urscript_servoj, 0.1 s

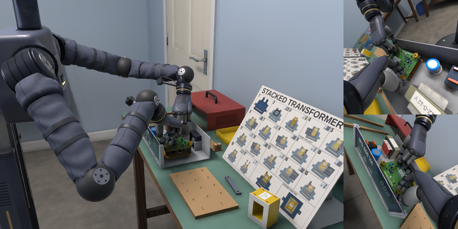R joints 28 36 -40 123 38 -79 18, 458 -103 891, 0 0 -100, 80 60 0, 9, tips 14 34 124, 23 58 125, 5 57 124, -10 42 56, -22 41 51. L joints 66 20 -71 71 100 -77 -70, 532 14 890, 0 0 -100, 40 92 0, 9, tips 16 -34 124, 24 -58 125, 6 -57 125, -10 -42 56, -22 -41 51. Torso joints 707. Base. Camera 244 -1077 1397, 22 90 -37, 97 -24 -2
servoj([0.4809, 0.6270, -0.6986, 2.1534, 0.6640, -1.3823, 0.3179]) # right
rq_move(232) # right
set_thumb([0.014, 0.034, 0.124]) # right
set_index([0.023, 0.058, 0.125]) # right
set_middle([0.005, 0.057, 0.124]) # right
set_ring([-0.010, 0.042, 0.056]) # right
set_little([-0.022, 0.041, 0.051]) # right
servoj([1.1531, 0.3457, -1.2425, 1.2374, 1.7443, -1.3514, -1.2160]) # left
rq_move(231) # left
set_thumb([0.016, -0.034, 0.124]) # left
set_index([0.024, -0.058, 0.125]) # left
set_middle([0.006, -0.057, 0.125]) # left
set_ring([-0.010, -0.042, 0.056]) # left
set_little([-0.022, -0.041, 0.051]) # left
set_torso([0.707])
set_base([0.000, 0.000, 0.0000])

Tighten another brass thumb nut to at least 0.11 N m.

servoj([0.4791, 0.6191, -0.6999, 2.1596, 0.6431, -1.3957, 0.3425]) # right
rq_move(228) # right
set_thumb([0.014, 0.033, 0.124]) # right
set_index([0.023, 0.060, 0.125]) # right
set_middle([0.005, 0.059, 0.124]) # right
set_ring([-0.011, 0.042, 0.056]) # right
set_little([-0.021, 0.041, 0.051]) # right
servoj([1.1573, 0.3379, -1.2412, 1.2247, 1.7497, -1.3676, -1.2381]) # left
rq_move(226) # left
set_thumb([0.016, -0.032, 0.124]) # left
set_index([0.024, -0.060, 0.125]) # left
set_middle([0.006, -0.059, 0.125]) # left
set_ring([-0.010, -0.041, 0.056]) # left
set_little([-0.021, -0.041, 0.051]) # left
set_base([0.000, 0.000, 0.0001])
